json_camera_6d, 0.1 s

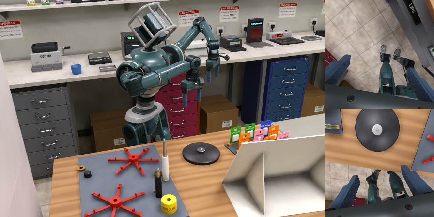R 148 -33 1570, 2 90 43, -79 28 -55, 81. L 317 -197 1970, 3 91 42, -53 37 -76, 110. Base. Camera 907, -3 -91 -42
{"right": {"position": [0.148, -0.033, 1.570], "rotation": [0.616, 0.327, -0.716, -0.787, 0.282, -0.549], "gripper": 0.081}, "left": {"position": [0.317, -0.197, 1.970], "rotation": [0.846, 0.199, -0.495, -0.532, 0.372, -0.760], "gripper": 0.110}, "base": [0.000, 0.000, 0.000]}

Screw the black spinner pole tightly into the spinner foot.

{"right": {"position": [0.135, -0.009, 1.523], "rotation": [0.523, 0.350, -0.777, -0.852, 0.241, -0.465], "gripper": 0.075}, "left": {"position": [0.317, -0.197, 1.970], "rotation": [0.846, 0.199, -0.495, -0.532, 0.373, -0.760], "gripper": 0.110}, "base": [0.000, 0.000, 0.000]}
